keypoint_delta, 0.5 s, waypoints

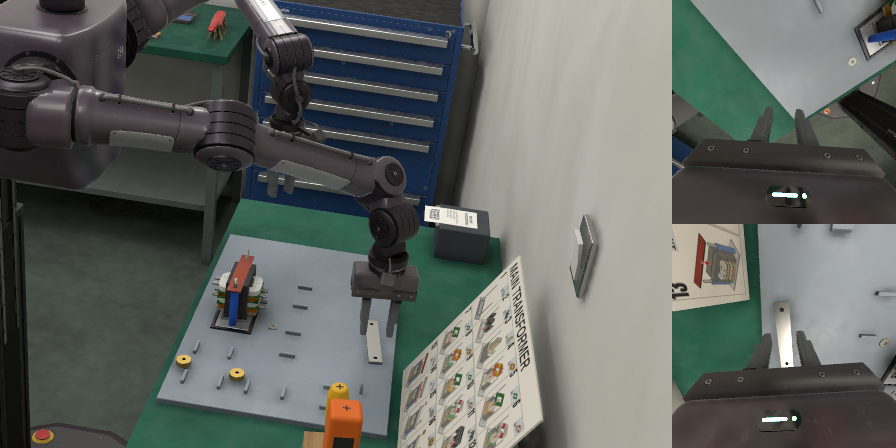R 181 919 1402, 0 100 -1, -100 0 -3, 35. L -15 828 1736, 0 100 0, -76 0 -65, 31. Base. Camera 975, 5 46 89, 99 -12 0

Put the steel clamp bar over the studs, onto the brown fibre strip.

R501533499499500501499500501 L500500499
